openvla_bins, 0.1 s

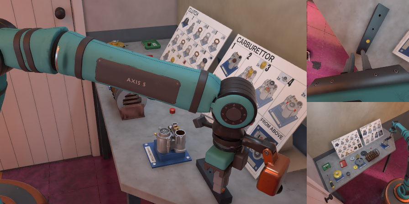R 160 195 703, 0 86 50, 62 -39 68, 20. Camera 581, 0 -87 -50

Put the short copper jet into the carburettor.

128 130 129 128 128 128 46
